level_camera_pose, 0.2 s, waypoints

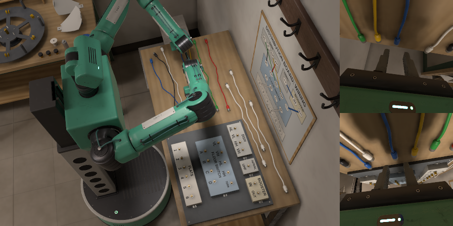R 16 1503 877, 14 75 -64, 98 0 22, 32. L -78 1497 1285, -14 75 65, -98 0 -22, 32. Base. Camera 1542, -7 87 49, 100 9 0
R504876469514575436598500522032 L481874571486575565402500478032 B500500500

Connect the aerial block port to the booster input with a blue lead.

R504879468514575436598500521024 L480878573485575564403500477024
